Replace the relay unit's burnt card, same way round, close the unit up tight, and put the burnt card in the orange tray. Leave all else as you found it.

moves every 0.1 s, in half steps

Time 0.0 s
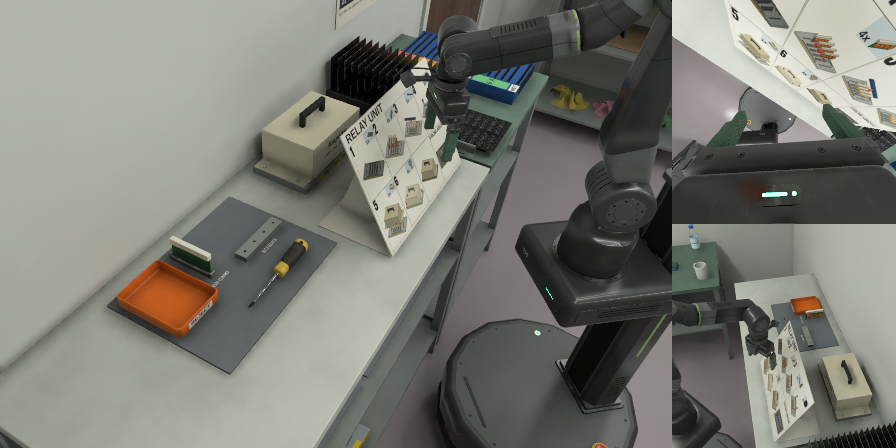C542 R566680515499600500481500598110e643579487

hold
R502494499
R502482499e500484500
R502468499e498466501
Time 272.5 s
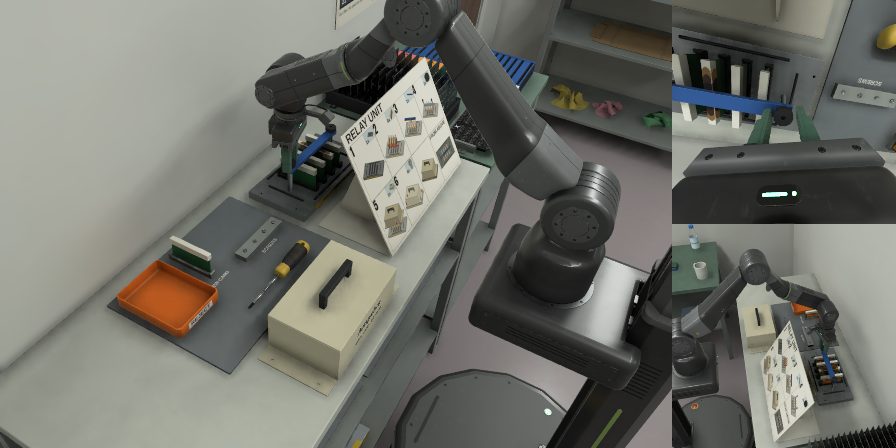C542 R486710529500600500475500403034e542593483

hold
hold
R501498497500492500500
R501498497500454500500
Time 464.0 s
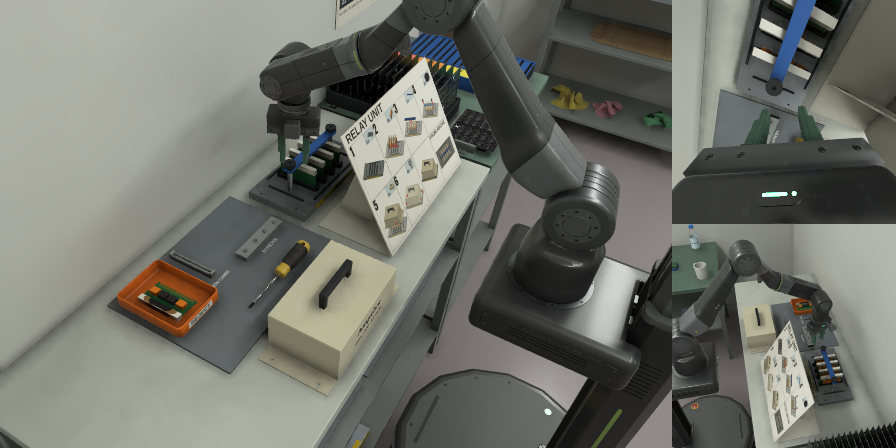C542 R487699518500600501600500503040e547585475

R460492402498416501500
R462492401498416501500
R467492399498416501500
R491490399498414501500
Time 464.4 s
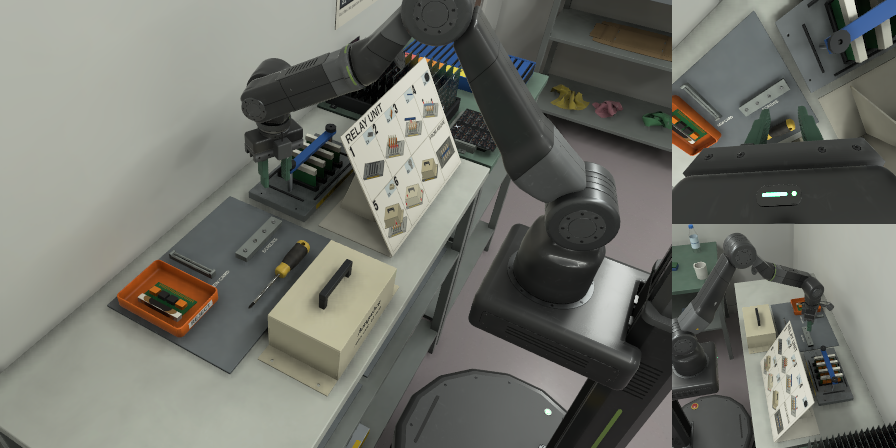C542 R479698497500600500579500561040e545584464

R517490400500412500500
R541490404500414500500
R553492408498416501500
R559492412498418501500
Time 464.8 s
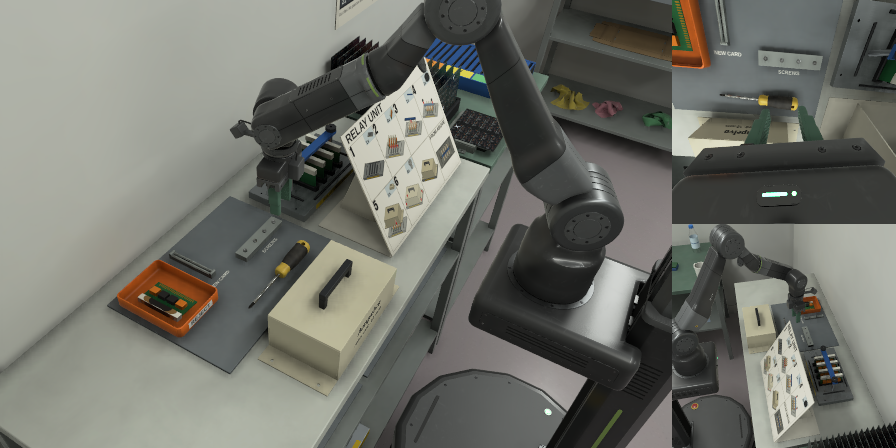C542 R486697476500600500526500596040e551577452

R561492411500418500500
R560490410500418500500
R559490410499418498503
R559492412499418498500
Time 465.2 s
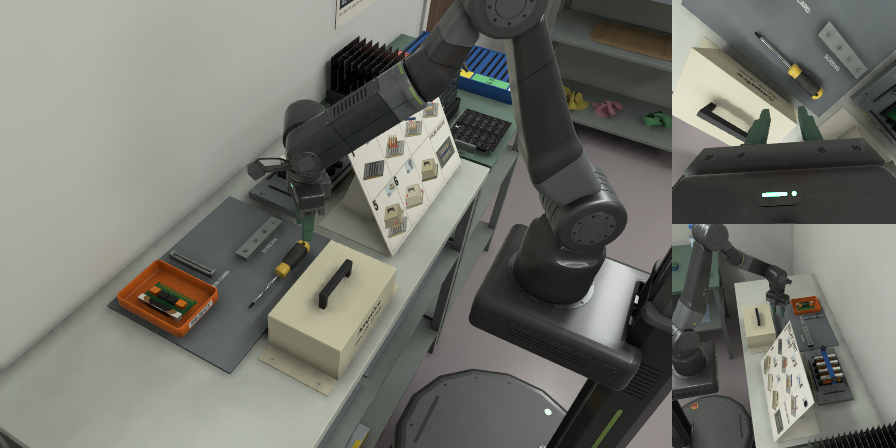C542 R498695456500600501466499594040e561570443

R559494412497418499500
R556492420497424499500
R549492431498434501500
R536494448500452500500
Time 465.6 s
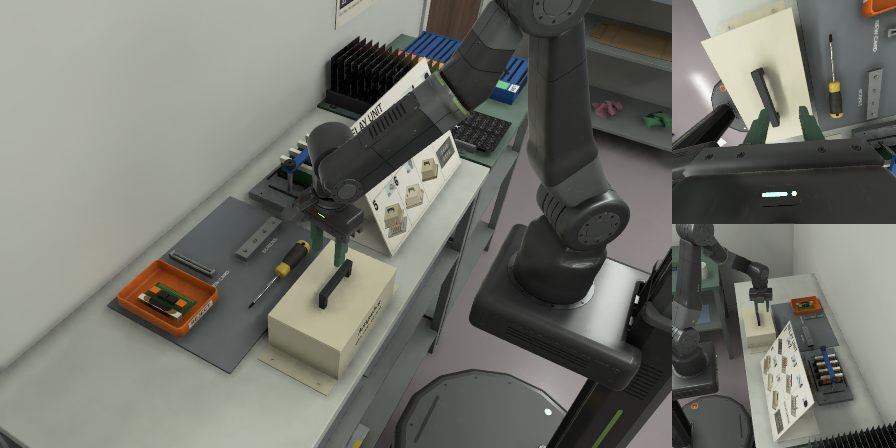C542 R509694439500600500421500561043e570565435

R524496466500470500500
R512498485497486499500
hold
R501500502500500500500
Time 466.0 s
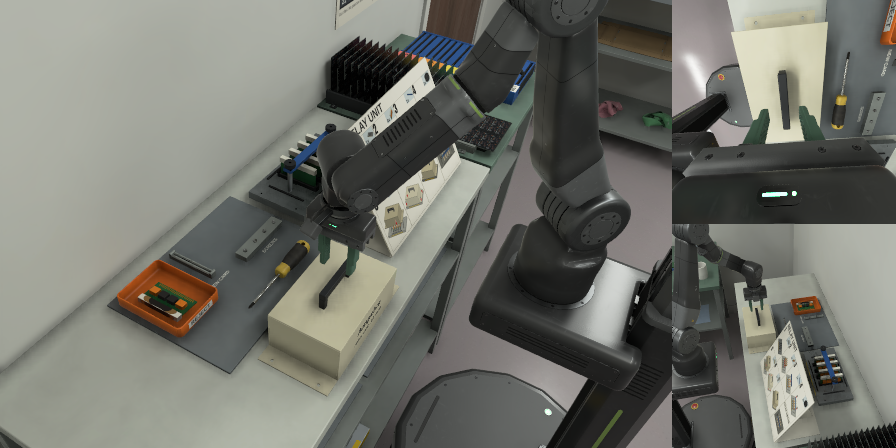C542 R512693435500600500413500549043e572564433

hold
hold
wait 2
R503498503
R501498504
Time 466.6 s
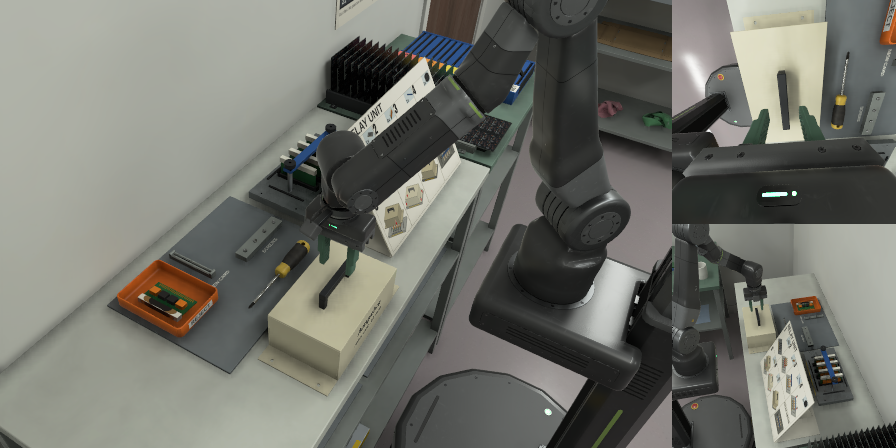C542 R512693435500600500413500549043e572564433

hold
hold
hold
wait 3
R503520501
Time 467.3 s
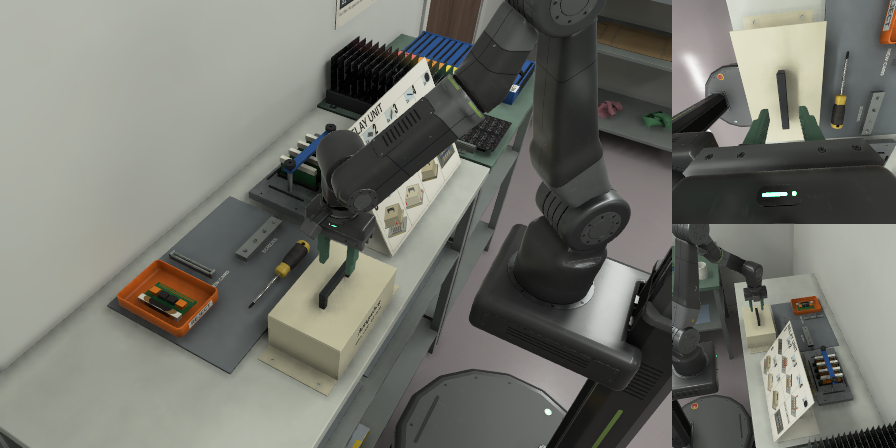C542 R512693435500600500413500549043e572564433

R503542501
R503556501
R503558501
R503548501
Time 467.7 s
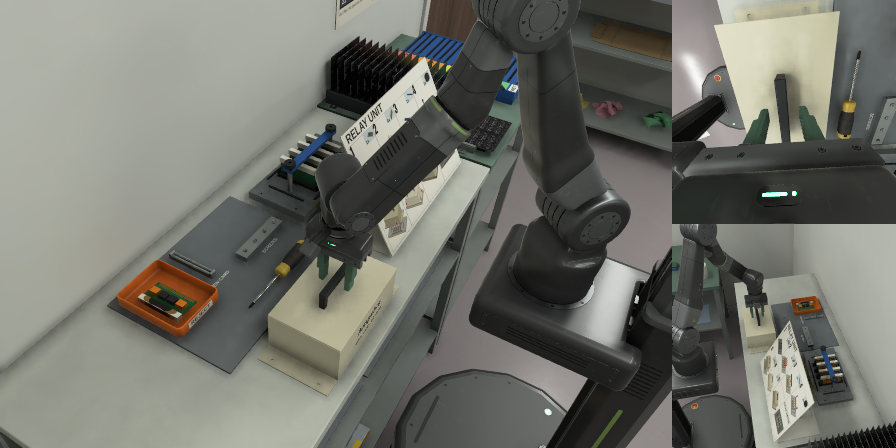C542 R512706435500600500413500549043e563569431

R503532501
R503516501
hold
hold
R503498501500500500460
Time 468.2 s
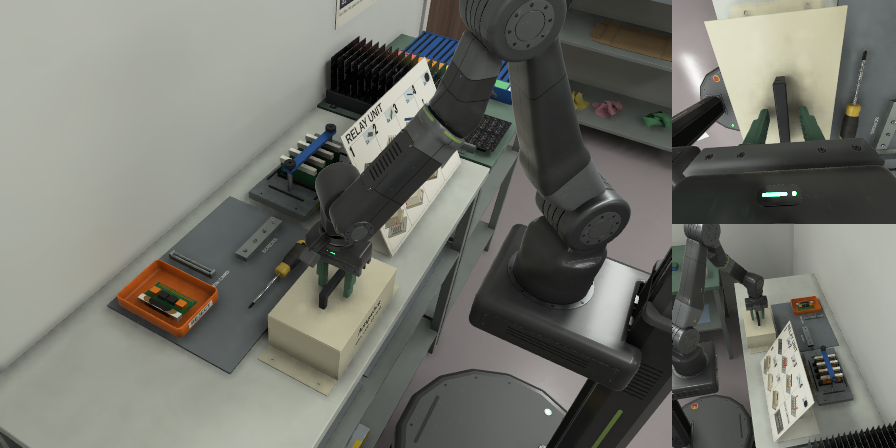C542 R512709435500600500413500549043e560571430

R503498501500500500460
R503498501500500500460
hold
hold
R501498502498500501472
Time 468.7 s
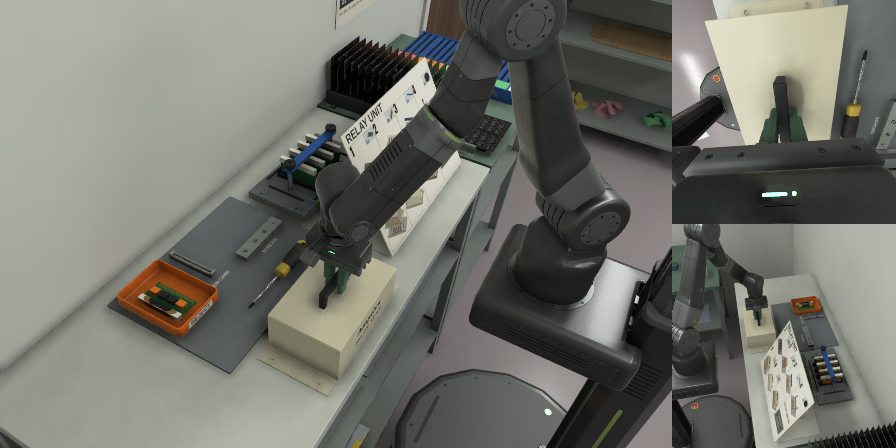C542 R512709435500600500413500549014e560571430

hold
hold
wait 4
R502474499
R499448503
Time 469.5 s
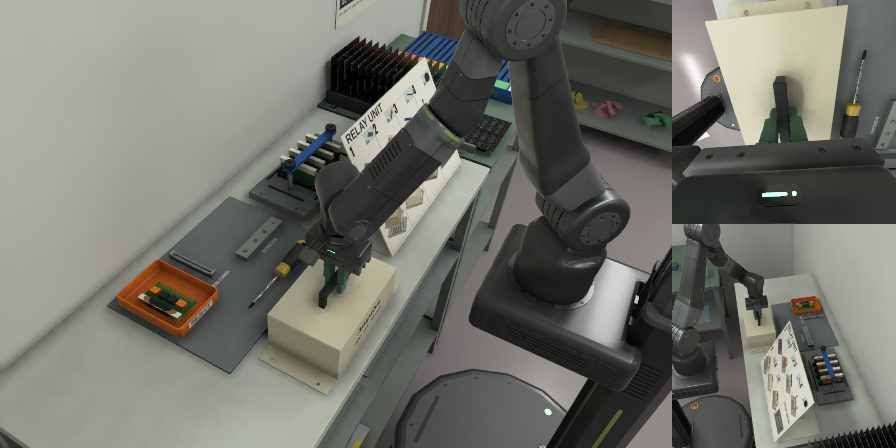C542 R512707435501600500413500549014e561570431

R482428515
R460424530
R436442545
R420464555
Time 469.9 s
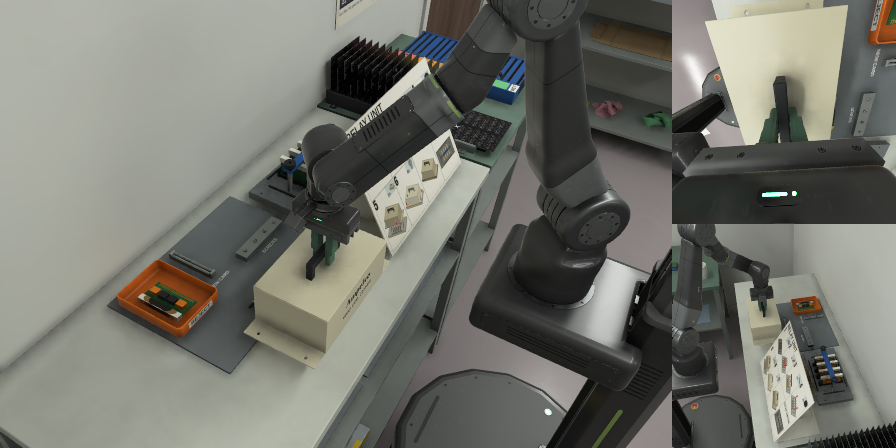C542 R504693440500600500413501549014e566567436

R414476561
R414474561
R416474561501502502500
R416474561
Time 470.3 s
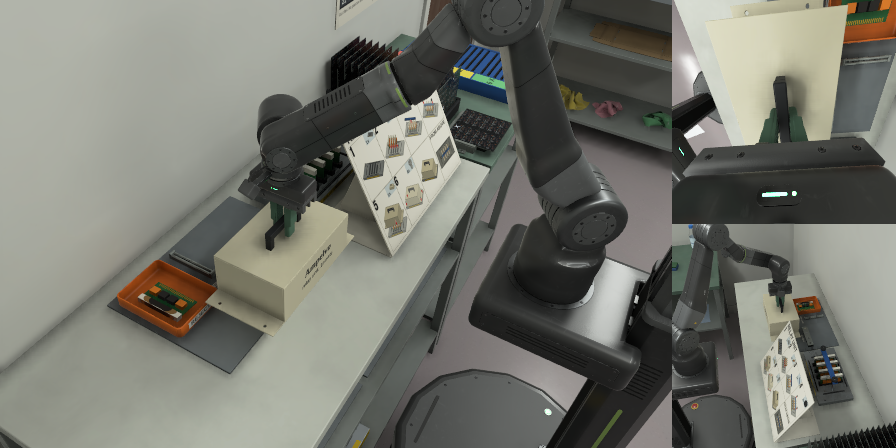C542 R485689453501600500413501550014e556572442

R415474559
R418474560
R429474569
R449472581
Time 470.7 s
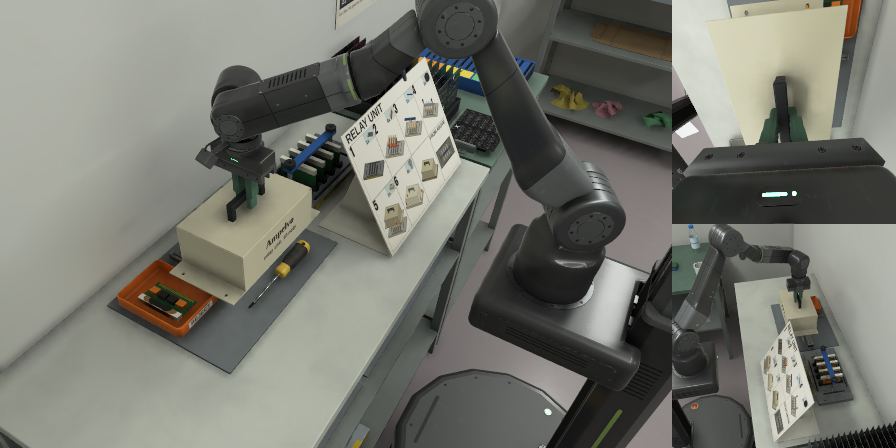C542 R467684467501600500413501550014e546580448

R484472591
R520472595
R542478597
R549484597500502500500
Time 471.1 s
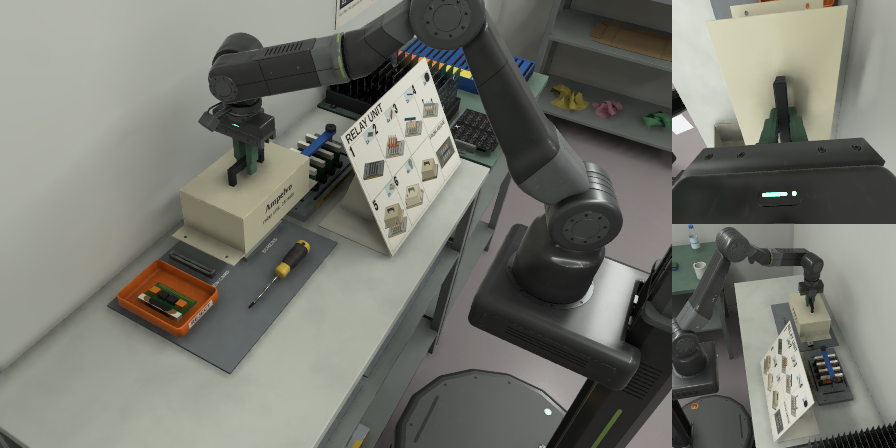C542 R468679487500600500413500550014e547581457

R549492597
R547494598
R549496597
R549496597
